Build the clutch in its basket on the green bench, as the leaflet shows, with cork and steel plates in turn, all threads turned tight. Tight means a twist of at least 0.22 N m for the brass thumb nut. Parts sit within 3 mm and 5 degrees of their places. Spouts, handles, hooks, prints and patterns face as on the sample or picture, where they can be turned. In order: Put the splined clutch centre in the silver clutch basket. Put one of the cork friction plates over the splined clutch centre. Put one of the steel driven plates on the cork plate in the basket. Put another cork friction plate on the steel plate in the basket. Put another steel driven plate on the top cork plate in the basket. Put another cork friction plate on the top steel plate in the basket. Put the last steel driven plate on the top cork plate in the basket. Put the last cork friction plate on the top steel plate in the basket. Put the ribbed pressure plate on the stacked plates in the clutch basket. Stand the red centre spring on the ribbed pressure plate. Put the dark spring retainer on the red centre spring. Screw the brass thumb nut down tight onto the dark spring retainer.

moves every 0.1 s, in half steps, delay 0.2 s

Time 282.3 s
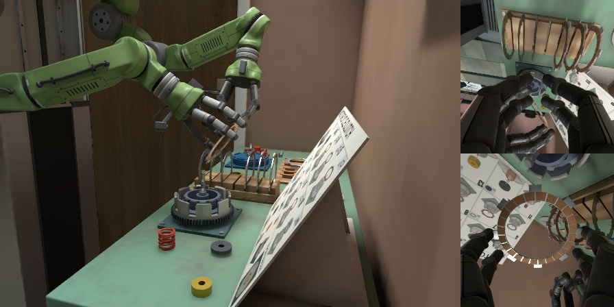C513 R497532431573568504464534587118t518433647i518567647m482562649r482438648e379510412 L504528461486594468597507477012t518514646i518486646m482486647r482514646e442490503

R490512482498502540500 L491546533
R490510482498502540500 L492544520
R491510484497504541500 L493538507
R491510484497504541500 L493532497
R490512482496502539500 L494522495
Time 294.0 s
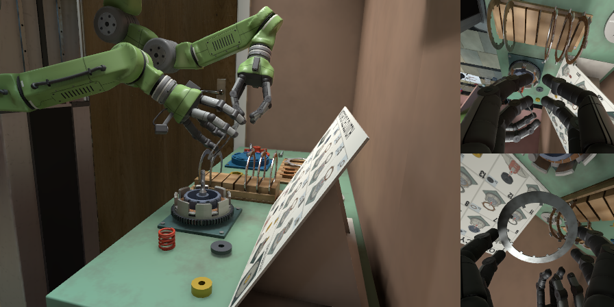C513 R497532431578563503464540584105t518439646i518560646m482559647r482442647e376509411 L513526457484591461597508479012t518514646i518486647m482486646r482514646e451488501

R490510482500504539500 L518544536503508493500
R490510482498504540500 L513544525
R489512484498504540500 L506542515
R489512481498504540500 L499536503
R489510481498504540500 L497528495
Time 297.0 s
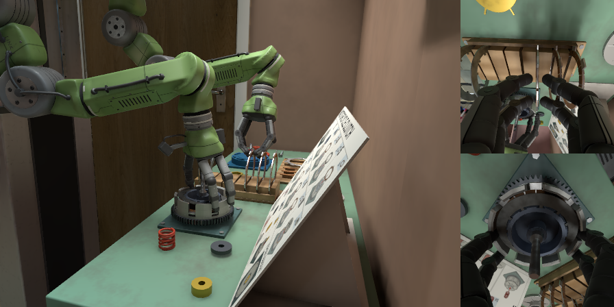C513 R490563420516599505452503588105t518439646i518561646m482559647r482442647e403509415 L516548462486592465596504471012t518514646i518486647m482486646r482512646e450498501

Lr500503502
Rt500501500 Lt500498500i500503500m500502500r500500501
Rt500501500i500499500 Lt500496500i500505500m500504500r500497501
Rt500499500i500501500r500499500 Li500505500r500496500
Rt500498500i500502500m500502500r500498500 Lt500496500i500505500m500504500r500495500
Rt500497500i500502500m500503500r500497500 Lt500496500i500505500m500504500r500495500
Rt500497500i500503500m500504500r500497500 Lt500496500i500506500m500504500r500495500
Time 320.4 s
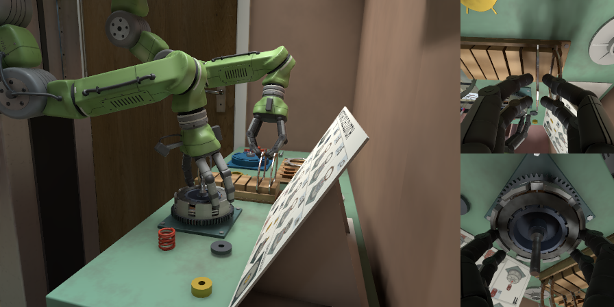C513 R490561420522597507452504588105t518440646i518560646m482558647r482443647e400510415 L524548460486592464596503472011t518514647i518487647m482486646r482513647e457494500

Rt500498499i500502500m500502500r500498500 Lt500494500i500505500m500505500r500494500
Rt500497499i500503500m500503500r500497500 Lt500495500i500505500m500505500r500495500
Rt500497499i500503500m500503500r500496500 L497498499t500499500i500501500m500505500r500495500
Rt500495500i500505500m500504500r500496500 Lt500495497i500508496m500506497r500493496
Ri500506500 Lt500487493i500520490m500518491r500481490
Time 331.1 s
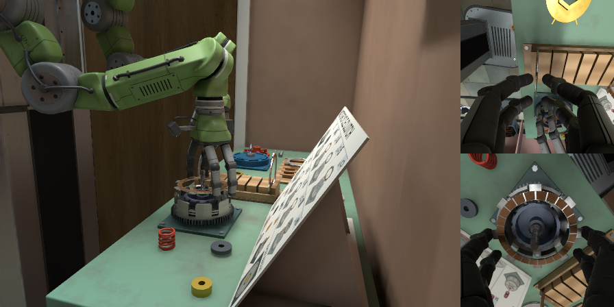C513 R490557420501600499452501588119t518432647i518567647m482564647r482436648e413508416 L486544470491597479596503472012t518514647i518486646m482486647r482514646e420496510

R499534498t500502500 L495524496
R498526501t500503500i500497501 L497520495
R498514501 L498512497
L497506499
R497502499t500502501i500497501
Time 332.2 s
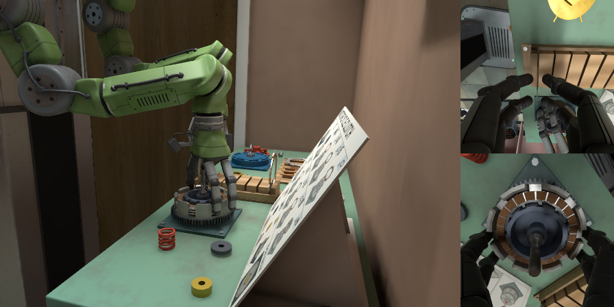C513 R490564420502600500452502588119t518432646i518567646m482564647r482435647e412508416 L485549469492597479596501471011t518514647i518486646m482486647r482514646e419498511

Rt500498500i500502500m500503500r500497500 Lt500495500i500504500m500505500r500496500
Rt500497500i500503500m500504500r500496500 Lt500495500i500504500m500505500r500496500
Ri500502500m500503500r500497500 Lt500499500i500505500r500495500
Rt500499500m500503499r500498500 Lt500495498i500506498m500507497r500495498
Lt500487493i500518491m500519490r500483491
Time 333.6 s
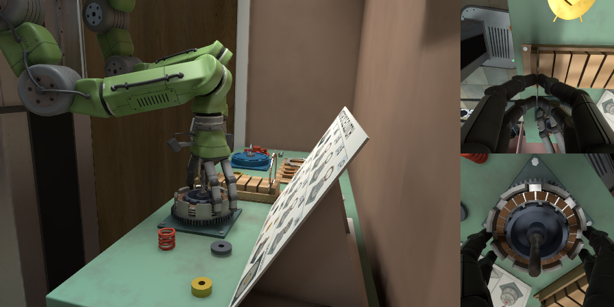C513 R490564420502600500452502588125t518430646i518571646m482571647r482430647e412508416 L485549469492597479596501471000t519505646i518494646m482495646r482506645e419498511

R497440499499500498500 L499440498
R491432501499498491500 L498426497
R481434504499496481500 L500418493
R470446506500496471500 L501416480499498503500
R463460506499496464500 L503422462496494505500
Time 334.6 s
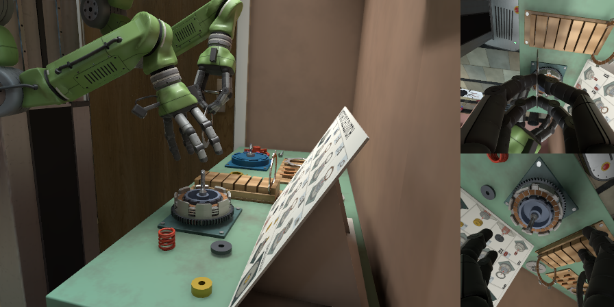C513 R481539423541591499452523585125t518430646i518571646m482571647r482430647e388510414 L489518455487595472598508481000t519505646i518494646m482495646r482506645e430483506

R519468531499494460500 L550504456483474521500
R523468533499494460500 L549504476485476517500
R523468533500496461500 L542504490487478514500
R522468531500496461500 L529502497490484510500
R523470530499494460500 L516500499493492505500
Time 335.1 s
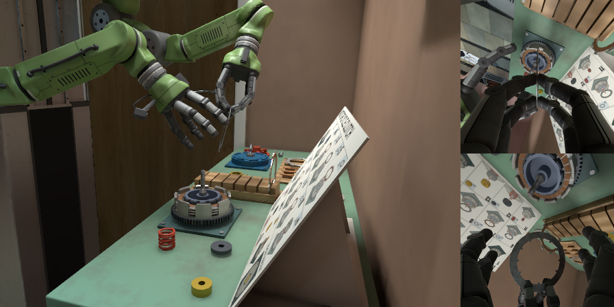C513 R488529432573568501460541582125t518430646i518571646m482571647r482430647e372508408 L502519442476586454596528503000t519505646i518494646m482495646r482506645e447481499

R525478526499494460500 L507500500498496501500
R525488519499494460500
R525498512499494464500
R522504507500494471500
R517504503499496481500
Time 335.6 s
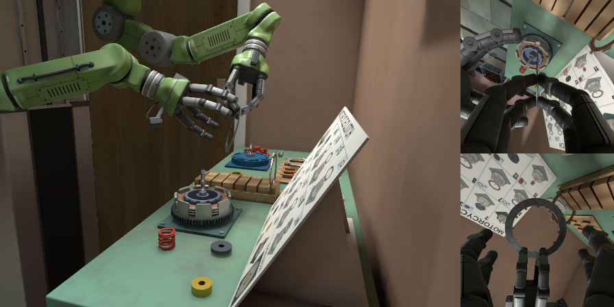C513 R495524438592539505473554580125t518430646i518571646m482571647r482430647e368507404 L505519441476584451595531506000t519505646i518494646m482495646r482506645e449482499

R511502502499498491500
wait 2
R497500499
hold
Rt500503500i500496501m500497500r500503500
R503504501502498496500t500504502i500493503m500494502r500506502
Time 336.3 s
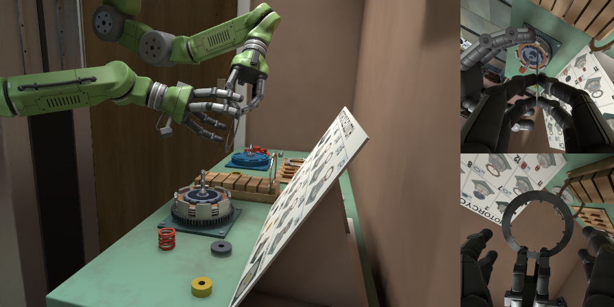C513 R498524438595531506476557579125t518430646i518571646m482571647r482430647e368508405 L505519441476584451595531506000t519505646i518494646m482495646r482506645e449482499

R508506502504496495500t500512503i500481504m500482504r500518504
R511506502502496496500t500502501i500495501m500496501r500504501
R513502501501498497500t500508501i500487502m500487502r500513502
R508500502t500507501i500489501m500489501r500510501 Lt500480488r500473483
Rt500496498i500508497m500508497r500492497
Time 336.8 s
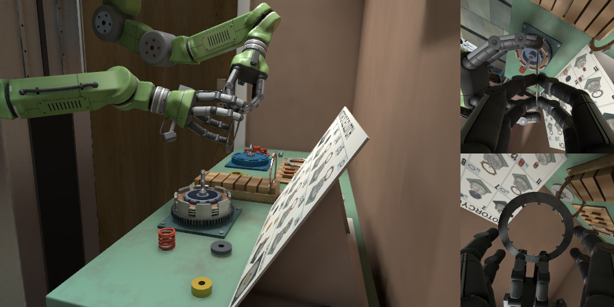C513 R501526438596528509476556580107t518437648i518560649m482559649r482441649e369508406 L505519441476584451595531506000t519505646i518494646m482495646r482506645e449482499

Rt500493498i500511497m500513497
Rt500492498i500512497
Rt500497499i500505499
Ri500500499
Rt500505500i500497500m500499499r500502500
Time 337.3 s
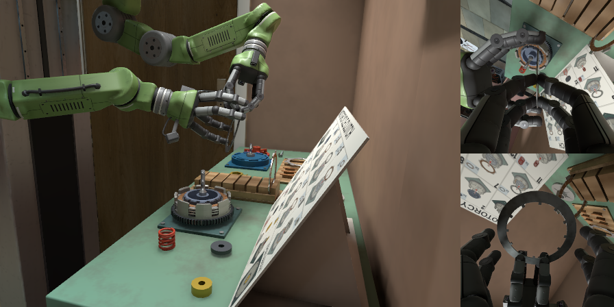C513 R502526438596528509476556580121t518432647i518569646m482566647r482434647e369508407 L505519441476584451595531506000t519505646i518494646m482495646r482506645e449482499

Rt500508500i500494500m500496500r500505500
R500498500t500506500i500494501m500495500r500506500
Ri500494500m500495500r500505500
Rt500501500i500496500m500496500
Rt500501500
Rt500499501i500496501m500497501r500505501
Rt500501501i500493501m500494501r500507501
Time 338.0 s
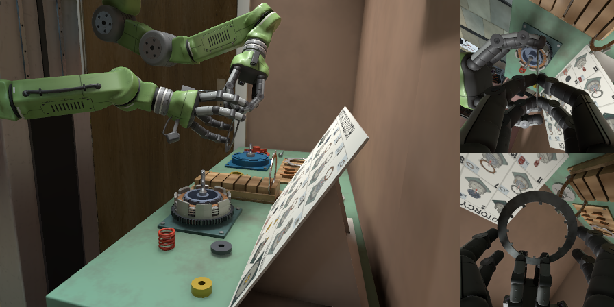C513 R502526438596528509476556580106t518439646i518561646m482560647r482440646e369508407 L505519441476584451595531506000t519505646i518494646m482495646r482506645e449482499

Rr500507501
Rt500504500i500492501m500494500r500506500 Lt500483490i500526484m500526484r500476486
R498500501t500505500i500493501r500504500 Lt500493496i500512494m500512494r500489495
Rt500503500i500495501m500499500r500501500 L496500501t500501500i500500501m500500501r500500501
R497500499m500501500r500499500 L497500502t500501500i500499500m500499500r500501500
R496502498t500502500i500496500m500502500r500498500 L499496503t500501500i500498500m500498500r500501500
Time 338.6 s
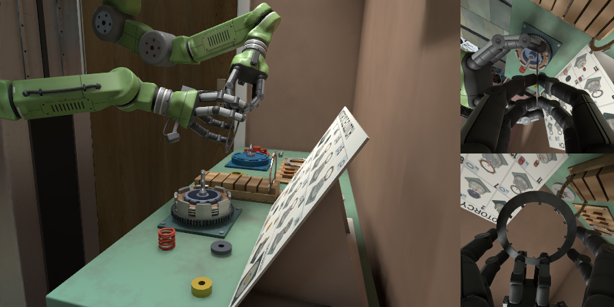C513 R502526438596528509476556580103t518439647i518559647m482553647r482449647e370508407 L504519441476584451595531506000t519506646i518493646m482494646r482507646e449482499

R495504496t500501500i500497500m500502500r500498500 L501484509t500501500i500498499m500498499r500501499
R494510495 L506472515t500504499i500496499m500495499r500504499
R494510492499500503500m500502500r500498500 L508474519499502498500t500506500i500494500m500494500r500506500
R494508492500500507500 L511484519499506496500i500496500r500505500
R494506492501502516500i500498500 L518502519503512491500r500503501
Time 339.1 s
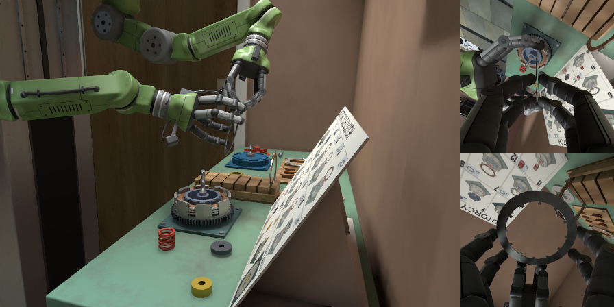C513 R501528437595529509476556579104t518439646i518559646m482555647r482447647e368508407 L506515444476584451595530505006t519511646i518488646m482489646r482511646e450479499

R493506490501504523500 L526520521504520485500i500499500
R491506487499506530500 L539532524506524481500t500501500
R490508485499506534500 L545538530507526478500
R490508485502506538500 L547542533506528477500
R490508485500506539500 L548542535504526478500
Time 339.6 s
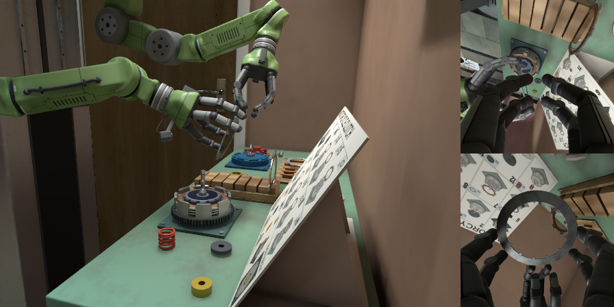C513 R499531434588547506468550580105t518439646i518559646m482556647r482446647e370508408 L514519450479588457598519491012t519514646i518486646m482486647r482514647e454481499

R490506485499504537500 L550542534504520481500
R490508485499504537500 L547542533503514486500
R490510485500506539500m500501500 L542542529502508492500
R490508485500508539500 L535542522
R491508484499506537500 L524540513
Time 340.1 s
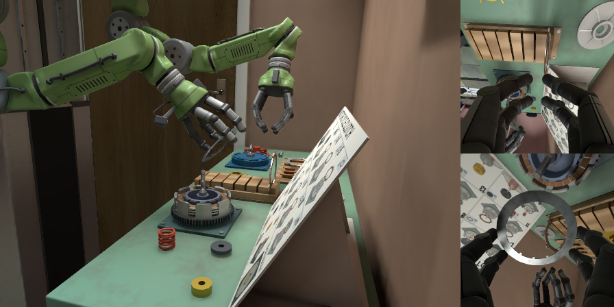C513 R496534429565576502456535582105t518439646i518559646m482556647r482446647e384510413 L528533460485592464596504471012t519514646i518486646m482486647r482514647e463488499

R491510484499506537500 L511538502
R489510484500506539500 L501530494
R489510484500506539500 L495522493
R490510482499506537500 L495512493
R490510482501506536500
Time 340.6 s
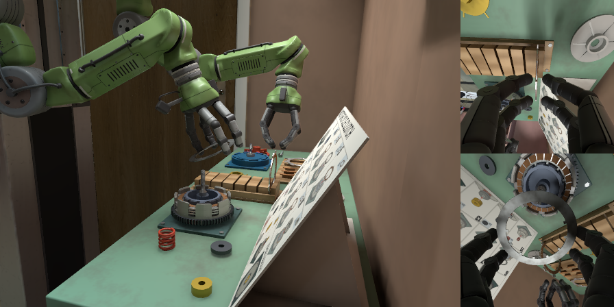C513 R494537425538592500451520585105t518439646i518559646m482557647r482446647e397510416 L532542460486592464596504472012t519514646i518486646m482486647r482514647e466490499

R491514484501506536500
R491518487499506534500 L497498499
R493530490499506527500
R494544492501504519500
R495552496500502510500
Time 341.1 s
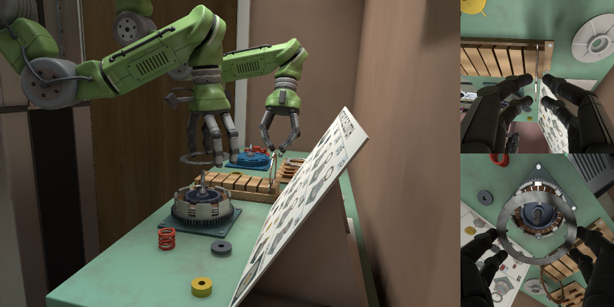C513 R491543421505600499452503588105t518439646i518559646m482557647r482446647e415505417 L532543460486592464596503472012t519514646i518486646m482486647r482514647e465491499

R496554498
R497544499500500500500
R497528499
R497512499
R497504499
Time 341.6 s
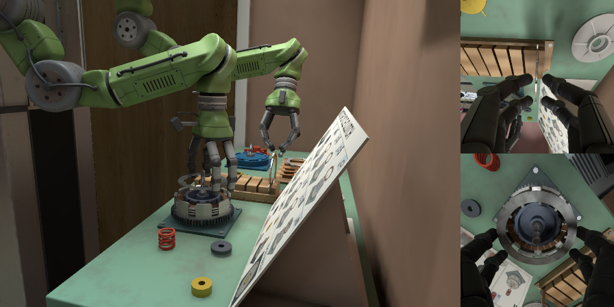C513 R490555420499600499452501588105t518439646i518559646m482557647r482446647e415507416 L532543460486592464596503472012t519514646i518486646m482486647r482514647e465491499

hold
hold
R497502499501500497500 L497502499
R496508501501500494500 L496508498
R496514501 L494514495
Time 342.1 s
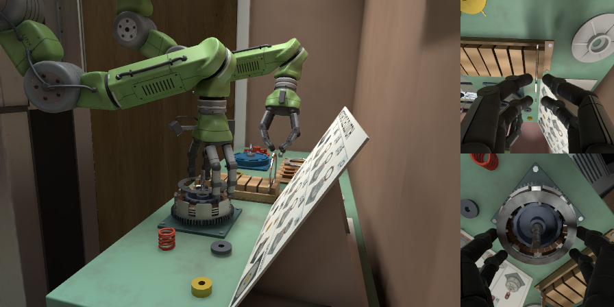C513 R490556420500600499452501588105t518439646i518559646m482557647r482446647e414507416 L532543460486592464596503472012t519514646i518486646m482486647r482514647e465491499

R497518499 L492520491
R499512498499500498500 L494518492
L497512495
L496506498
hold
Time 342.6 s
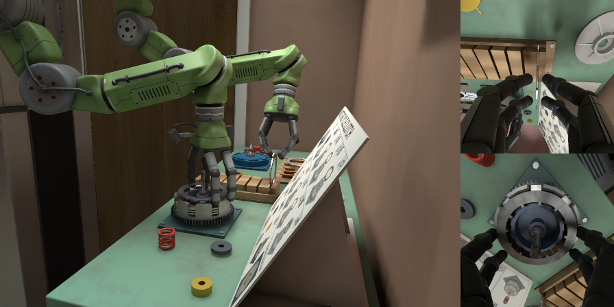C513 R490560420503600499452502588105t518439646i518559646m482557647r482445647e412508416 L531548458486592464596503472012t519514646i518486646m482486647r482514647e464493498

L497498499502500499500
R497500499
hold
hold
hold
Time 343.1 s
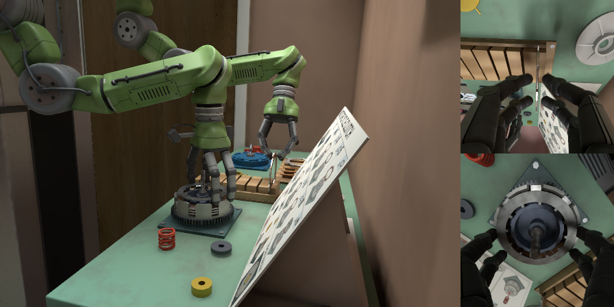C513 R490560420503600499452503588105t518439646i518559646m482557647r482445647e412508416 L531548458486593465596503472012t519514646i518486646m482486647r482514647e464493498

Rt500501500i500499500 Lt500496500i500504500m500505500r500495500
Rt500501500i500500501
Rt500499500i500501500m500501500r500499500 Lt500496500m500505500r500495500
Rt500498500i500502500m500502500r500498500 Lt500496500i500504500m500505500r500495500
Rt500497500i500502500m500503500r500497500 Lt500496500i500504500m500505500r500495500
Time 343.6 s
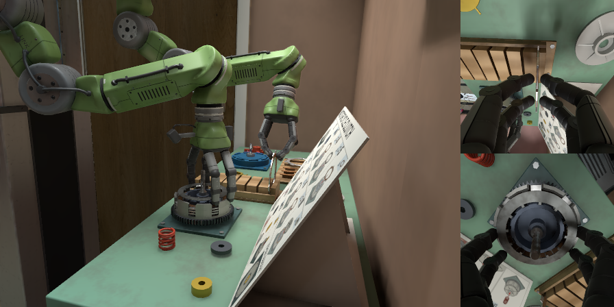C513 R490560420503600499452503588106t518439646i518560646m482557647r482445647e412508416 L531548458486593465596503472006t519511646i518489646m482490647r482511647e464493498

Rt500496500i500503500m500504500r500496500 Lt500496500i500504500m500501500r500497500
Rt500496500i500504500r500496500 Lt500499500i500501500m500502499r500498499
Rt500499500m500503500r500495500 Lt500492496i500512494m500514493r500486493
Rt500501500i500501500m500502499 Lt500484491i500523487m500526485r500475486
Rm500502499r500497499 Lt500479487i500531481m500533479r500468480
hold
Rt500501500 Li500529482
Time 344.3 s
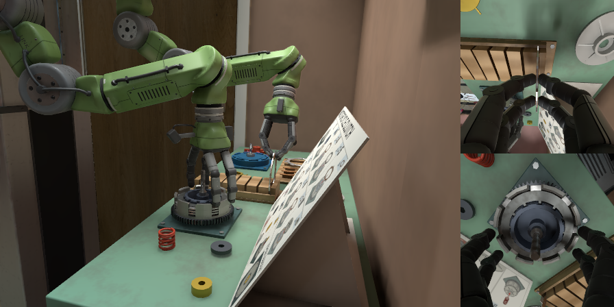C513 R490560420503600499452502588114t518435646i518565646m482563647r482438647e412508416 L531548458486593465596503472000t519506646i518492646m482493646r482507646e464493498

Rr500499500 Lt500481489
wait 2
R498492501t500495500i500505500m500505500r500495500 L497490499
R498482501t500490500i500510500m500510500r500490500 L499480498
R497468499501500497500 L499462498
R496456501501500494500 L499446498
R489450502501500484500 L496432488
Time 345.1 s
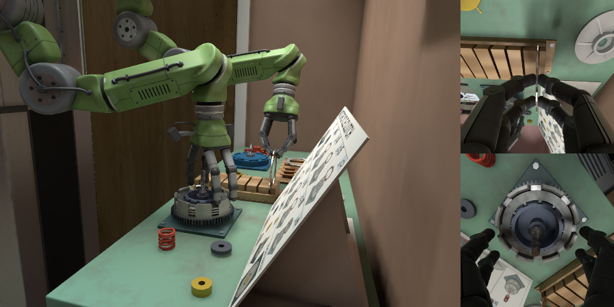C513 R490557420503600499452503588126t518429646i518572646m482571647r482429646e412508416 L531546458486593465596503472000t519506645i518493646m482493646r482506646e464492498

R482450502500498476500 L493424476
R472456502500498468500 L484422463499498503500
R465462505501498463500 L473426450499494506500
R462468509501498463500 L459438444497488509500
R466470511501498463500 L447452444496484515500
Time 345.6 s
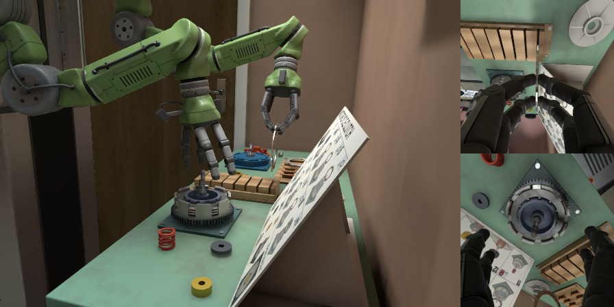C513 R488546421520598499453510587126t518426646i518575646m482574646r482426646e402509416 L530529453486592464596503473000t519506645i518493646m482493646r482506646e465486496

R477472516503498462500 L439474457495480518500
R492470520503498462500 L436490471495476521500
R507466527501498463500e463494492 L440498488493474522500e461510514
R519464531500498461500e458494481 L446500503493474522500e461512517
R525466533502498460500e464492479 L456502511494478519500
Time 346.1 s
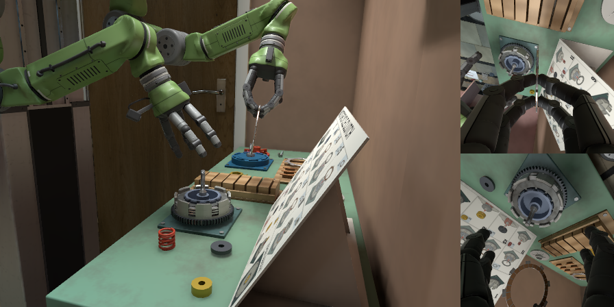C513 R482537424553585501457525587126t518426646i518575646m482574646r482426646e377509413 L515518440481589459598516489000t519506645i518493646m482493646r482506646e458481495

R525466533502496460500e471490479 L466502511496484515500
R526466531502496460500e478494479 L478502510498490508500
R526470531502498460500 L489500505499496506500
R527480525502498460500
R530488518501498463500
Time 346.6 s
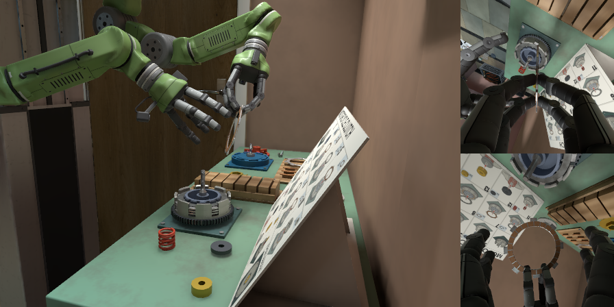C513 R489527433579561503467538586126t518426646i518574646m482574646r482426646e369507407 L505518442477584451595530506000t519506645i518493646m482493646r482506646e449483499

R527498511502498467500
R522504507501498473500
R515504504500498483500
R508502502 L496498501
hold
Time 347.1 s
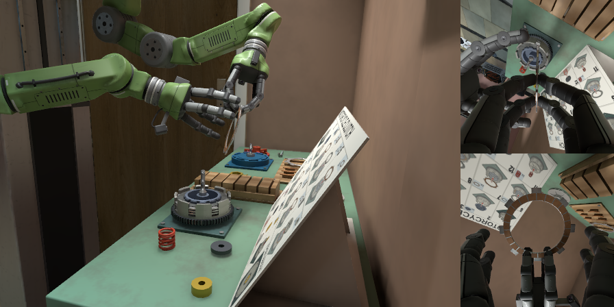C513 R498524438594533506479546587126t518426646i518574646m482574646r482426646e368508405 L505519442476584451595531506000t519506645i518493646m482493646r482506646e449483499

hold
hold
R503502501501498497500
R508504502504498495500
R511504502
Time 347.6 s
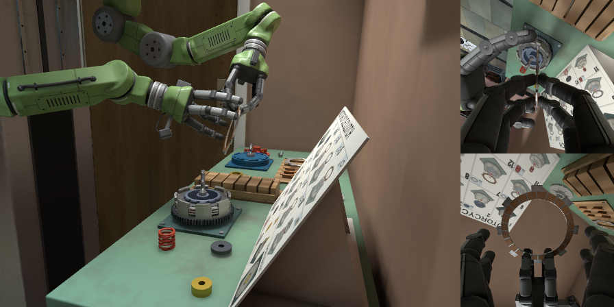C513 R499524438595530506479546586126t518426646i518574646m482574647r482426646e368508405 L504519442476584451595531506000t519506645i518493646m482493646r482506646e449483499

R511504502501498497500
hold
R501500502500500500500
R498498501
hold
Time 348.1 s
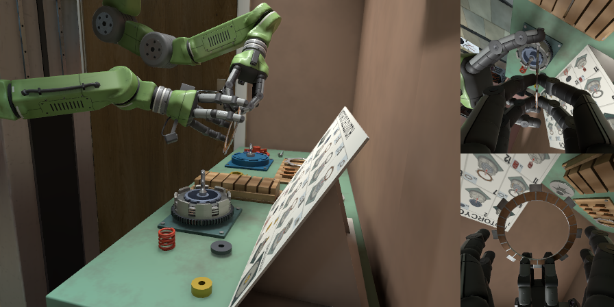C513 R502525438596528508480545587126t518426646i518574646m482574647r482426646e369508406 L504519442476584451595531506000t519506645i518493646m482493646r482506646e449483499

Rt500504500i500496500m500497500r500503500
Rt500506500i500494500m500495500r500505500
Rt500506500m500495500r500505500
Rt500504500i500496500m500496500r500505500
Rt500502501i500495501m500496501r500504501
Rt500503502i500493502m500494502r500506502
Rt500504502i500493502m500494502r500506502
hold
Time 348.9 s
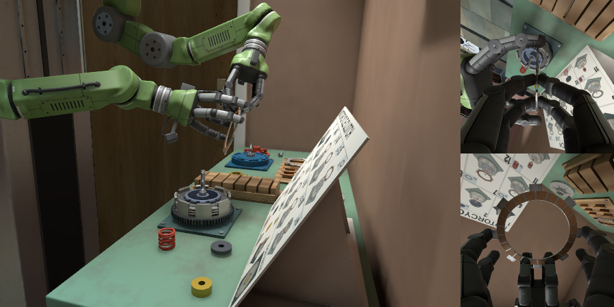C513 R501525438596529508480545587120t518432647i518567646m482566647r482433647e369508406 L504519442476584451595531506000t519506645i518493646m482493646r482506646e449483499

hold
R497500499 L498500501t500490495i500516492m500517492r500483492
R497502499 L497502499t500501500i500501500m500501500r500499500
Li500499500m500499500r500501500
L498498501t500501500i500499500m500499500r500501500
R497502499 L500490507t500501499i500498499m500498499r500501499
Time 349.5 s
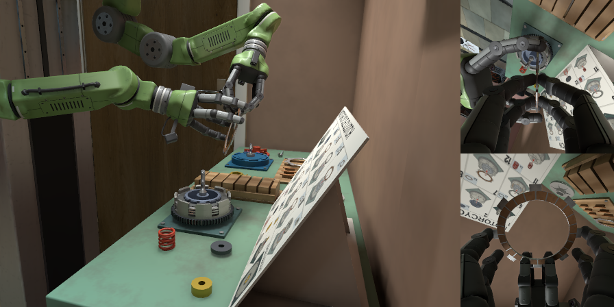C513 R501526438596529508480545587118t518432648i518567647m482561649r482439649e369508406 L504519442476584451595531506000t519507646i518492646m482493647r482507647e449483499

R496504498 L502482511t500502499i500498499m500498499r500502499
R494508495 L505476514t500510500i500491500m500490499r500510499
R494510492501500502500 L509474516t500515501i500486501m500485500r500515500
R494508492499500506500 L515486514502502496500t500517501i500483501m500483500r500517500
R495504493498502511500 L524506510505504494500i500488501m500488501
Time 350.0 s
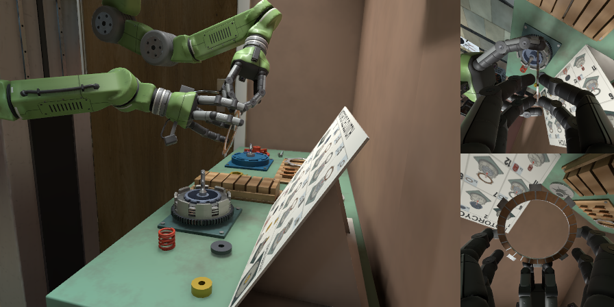C513 R501527437596529508479545587118t518432648i518567647m482561649r482439649e368508406 L505516444476584451595531506007t519511645i518488645m482489646r482511646e450481499

R494504492500502517500 L538526510510506493500r500507500
R493506490499500523500 L554540511513506491500
R493506490499500527500 L570554513515508487500m500499500
R492506488499502530500 L580562513516512484500
R492506488497502531500 L585566514517512483500
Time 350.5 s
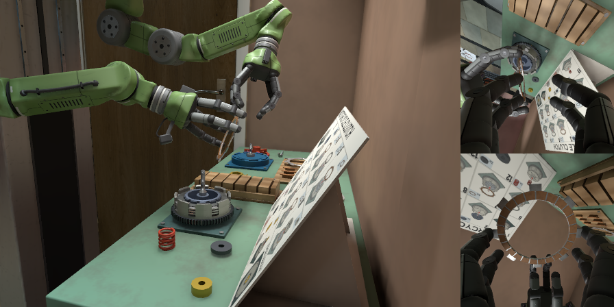C513 R500529435591540507475543587118t518432648i518567647m482561649r482439649e369508408 L514519447478588457596526504040t519528646i518472647m482472647r482528646e457481497

R491506487497502531500 L586566516519512482500
R489506488500502532500 L586566516518512480500
R491506487500502532500 L585568514518510480500
R492506488497502531500 L585568514520510479500
R492508488497502531500 L582566514520512479500
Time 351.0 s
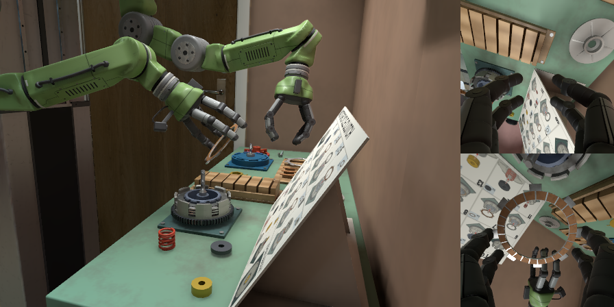C513 R497532431574567505464534587118t518432648i518567647m482561649r482439649e379510412 L540540452487596476599512494040t519528646i518472647m482472647r482528646e477485491

R491510487498502533500 L571564512518512480500
R491508487500500532500 L557562509518510480500
R491508487500502532500 L541552506516510484500
R491508487497502531500 L525540505513508486500
R491508487497502531500 L511526502508504490500
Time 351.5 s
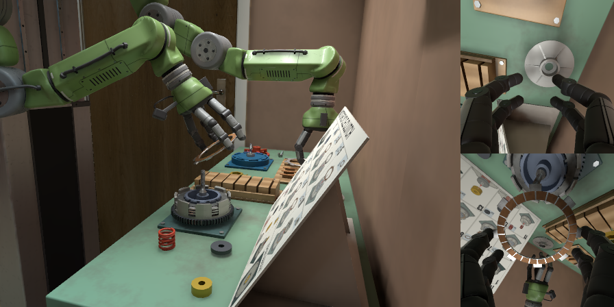C513 R495535427555584503457525587118t518432648i518567647m482561649r482439649e389510415 L559556455498600492599500486040t519528646i518472647m482472647r482528646e487483486

R492508488498502533500 L502514499503502493500
R492508488498502533500 L497506499502502496500
R491508487499502530500
R491510487499502530500
R494512487499500530500
